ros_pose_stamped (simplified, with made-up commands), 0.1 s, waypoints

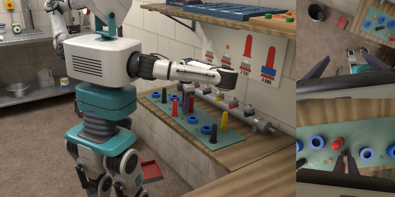R 344 -275 32, 0 0 -100, -71 -71 0, 15. L 328 196 325, 0 0 -100, 0 -100 0, 128. Base. Camera -879 -827 718, 76 49 -42, 54 -84 -1
right_pose: {position: {x: 0.3435, y: -0.2754, z: 0.0325}, orientation: {x: -0.924, y: 0.381, z: 0.001, w: 0.000}}
right_gripper: {position: 0.0148}
left_pose: {position: {x: 0.3281, y: 0.1961, z: 0.3248}, orientation: {x: 1.000, y: 0.001, z: 0.000, w: 0.000}}
left_gripper: {position: 0.1280}
base: {forward: 0.0000, left: 0.0000, turn_left: 0.000}

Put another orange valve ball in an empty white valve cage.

right_pose: {position: {x: 0.3559, y: -0.3201, z: 0.0970}, orientation: {x: -0.924, y: 0.381, z: 0.001, w: 0.000}}
right_gripper: {position: 0.0118}
left_pose: {position: {x: 0.3276, y: 0.1969, z: 0.3243}, orientation: {x: 1.000, y: 0.001, z: 0.000, w: 0.000}}
base: {forward: -0.0003, left: 0.0000, turn_left: 0.000}
